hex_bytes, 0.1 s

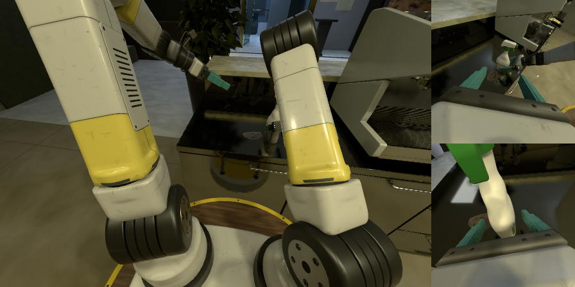R 307 515 748, -9 64 76, 99 0 11, 96. L 23 246 678, 78 56 27, 34 -1 -94, 86. Camera 592, 0 64 77, 100 0 0

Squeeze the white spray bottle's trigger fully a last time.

8007FF6FF80080080021580080080080080080038E
